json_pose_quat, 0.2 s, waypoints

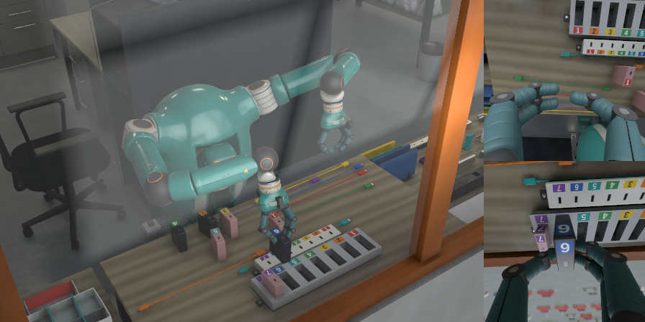R 562 -47 169, 28 1 -96, -1 100 0, 22, tips 0 -18 145, 12 20 146, -12 20 146. L 400 283 246, 15 0 -99, 0 -100 0, 14, tips 0 16 130, 12 -15 131, -12 -15 131. Base. Camera 1554 -736 1233, -72 42 -55, 52 85 -4
{"right": {"position": [0.562, -0.047, 0.169], "rotation": [0.142, -0.005, 0.990, 0.003], "gripper": 0.022, "thumb": [0.000, -0.018, 0.145], "index": [0.012, 0.020, 0.146], "middle": [-0.012, 0.020, 0.146]}, "left": {"position": [0.400, 0.283, 0.246], "rotation": [0.001, -0.997, 0.000, -0.075], "gripper": 0.014, "thumb": [0.000, 0.016, 0.130], "index": [0.012, -0.015, 0.131], "middle": [-0.012, -0.015, 0.131]}, "base": [0.000, 0.000, 0.000]}

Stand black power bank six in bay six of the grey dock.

{"right": {"position": [0.571, -0.048, 0.161], "rotation": [0.142, -0.004, 0.990, 0.007], "gripper": 0.007, "thumb": [0.000, 0.010, 0.129], "index": [0.012, -0.003, 0.136], "middle": [-0.012, -0.004, 0.136]}, "left": {"position": [0.399, 0.283, 0.246]}}
